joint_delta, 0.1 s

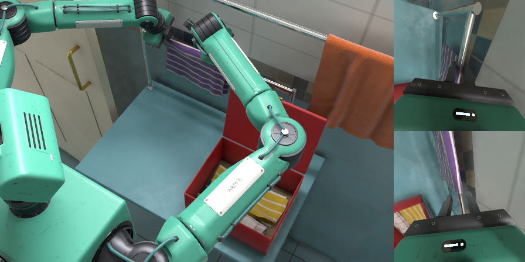R joints 95 16 -87 76 -110 82 -30, 758 -31 352, 45 1 -89, 89 2 45, 35. L joints 102 32 -106 81 80 -64 -36, 779 192 299, 45 -1 -89, 89 3 45, 17. Torso joints 689. Base. Camera -87 -480 1328, 48 31 -82, 53 -85 -1

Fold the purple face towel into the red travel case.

R495499497493497493496500 L500500500500500499500498 B500500500
